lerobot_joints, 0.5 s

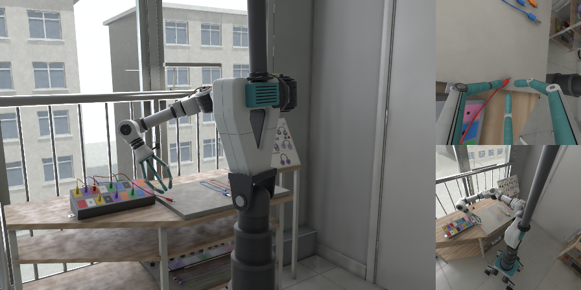R joints 90 12 -114 55 -71 99 73, 512 -81 77, -47 -25 -85, -78 57 26, 26, tips 0 -20 200, 17 10 200, -17 10 200. Torso joints 345. Base. Camera -627 870 533, 65 -74 -18, -75 -66 -1
{"j1.pos": 89.9, "j2.pos": 12.1, "j3.pos": -114.4, "j4.pos": 55.4, "j5.pos": -70.5, "j6.pos": 99.4, "j7.pos": 73.1, "grip.pos": 15, "thumb_x.pos": 0.0, "thumb_y.pos": -19.5, "thumb_z.pos": 199.7, "index_x.pos": 17.0, "index_y.pos": 10.2, "index_z.pos": 199.9, "middle_x.pos": -16.9, "middle_y.pos": 9.6, "middle_z.pos": 199.8, "t1.pos": 345.3, "forward.pos": 0.0, "left.pos": 0.0, "turn_left.pos": 0.0}

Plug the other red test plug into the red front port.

{"j1.pos": 88.9, "j2.pos": 13.2, "j3.pos": -114.3, "j4.pos": 56.4, "j5.pos": -70.8, "j6.pos": 97.5, "j7.pos": 74.5, "grip.pos": 15, "thumb_x.pos": 0.0, "thumb_y.pos": -19.9, "thumb_z.pos": 199.7, "index_x.pos": 17.0, "index_y.pos": 10.3, "index_z.pos": 199.8, "middle_x.pos": -17.0, "middle_y.pos": 9.6, "middle_z.pos": 199.8, "t1.pos": 345.3, "forward.pos": 0.1, "left.pos": 0.1, "turn_left.pos": 0.0}
